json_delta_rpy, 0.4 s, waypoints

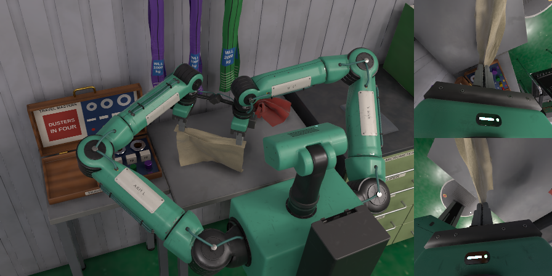R 429 -14 189, 0 0 -100, 77 -63 0, 2. L 558 138 191, 5 7 -100, -77 64 1, 3. Base. Camera -529 549 1282, 65 -30 -70, -39 -92 3

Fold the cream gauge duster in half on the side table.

{"right": {"position": {"x": -25.2, "y": -23.0, "z": 55.5}, "rotation": {"roll": -0.3, "pitch": 0.3, "yaw": 0.0}, "grip": 0.00}, "left": {"position": {"x": -24.1, "y": -20.4, "z": 56.0}, "rotation": {"roll": 1.6, "pitch": -1.6, "yaw": 0.0}, "grip": 0.05}, "base": {"forward": -0.1, "left": 0.1, "turn_left": 0.0}}
